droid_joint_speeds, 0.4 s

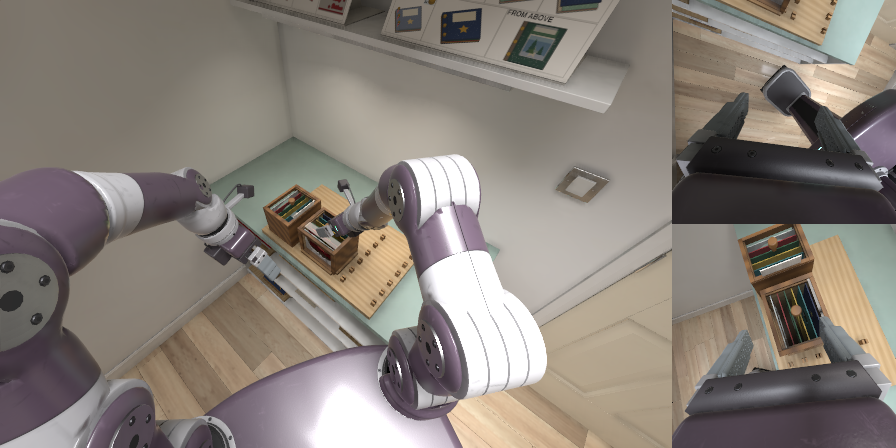R joints 9 -5 62 93 107 19 48, 498 -187 1090, 60 21 -77, 35 -94 1, 94. L joints -17 9 0 120 20 50 131, 356 36 1211, -3 -27 -96, -80 -58 19, 94. Torso joints 839. Base. Camera 14 -26 1710, 60 -21 -77, -33 -95 0

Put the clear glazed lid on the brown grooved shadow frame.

done
